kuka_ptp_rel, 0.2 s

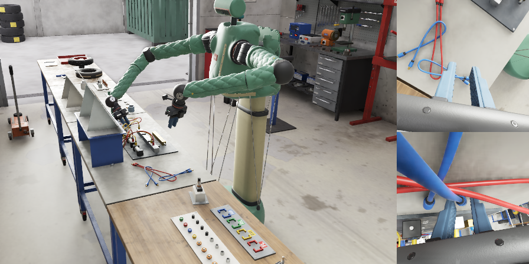R joints 68 52 -103 83 129 -66 69, 699 -304 838, -37 60 -71, -85 -52 0, 22. L joints 109 76 -123 117 98 -58 -33, 657 416 1096, 12 -31 -94, -93 -36 0, 22. Torso joints 847. Base. Camera 1396 2230 1866, -41 -83 -38, -90 43 2

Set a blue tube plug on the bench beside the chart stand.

R: PTP_REL {A1 0.23, A2 -0.01, A3 -0.35, A4 -0.03, A5 0.22, A6 0.06, A7 -0.14}
